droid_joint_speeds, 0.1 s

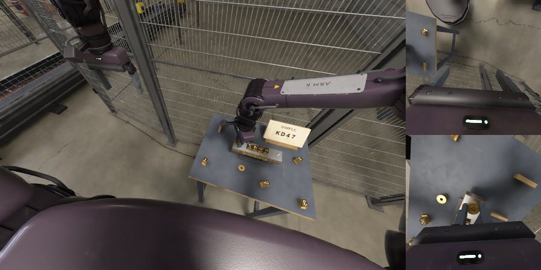R joints 108 18 -125 96 -59 14 -125, 485 -83 84, 0 -1 -100, 93 37 0, 27. L joints -21 137 27 99 -80 42 123, 462 356 336, 0 0 -100, 0 100 0, 110. Torso joints 773. Base. Camera 128 15 622, 56 11 -82, 19 -98 0

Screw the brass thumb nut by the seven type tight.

[-0.28, 0.14, 0.38, -0.09, -0.35, -0.20, 2.07, 1.00, 0.00, 0.00, 0.00, 0.00, 0.00, 0.00, 0.00, 0.00, 0.000, 0.000, 0.000, 0.00]
